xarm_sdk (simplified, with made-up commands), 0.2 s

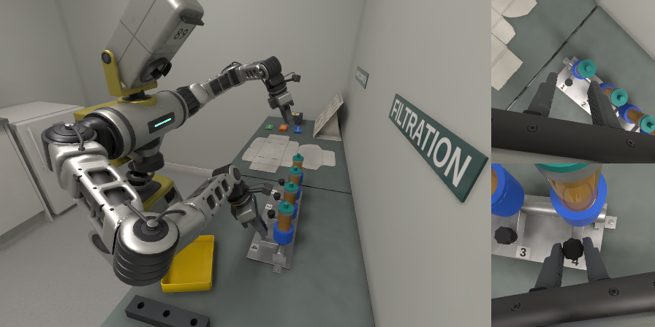R 423 -15 97, 46 18 -87, 36 -93 0, 26. L 426 334 329, 36 21 -91, 50 -86 0, 41. Base. Camera 534 -532 594, -27 84 -46, 95 31 1
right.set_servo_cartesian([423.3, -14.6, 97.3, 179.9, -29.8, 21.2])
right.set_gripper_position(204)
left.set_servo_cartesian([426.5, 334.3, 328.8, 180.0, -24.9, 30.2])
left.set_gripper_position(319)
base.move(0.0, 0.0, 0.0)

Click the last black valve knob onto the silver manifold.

right.set_servo_cartesian([426.6, -13.2, 91.3, 179.9, -29.9, 21.2])
right.set_gripper_position(96)
left.set_servo_cartesian([426.4, 334.2, 328.8, 180.0, -24.9, 30.2])
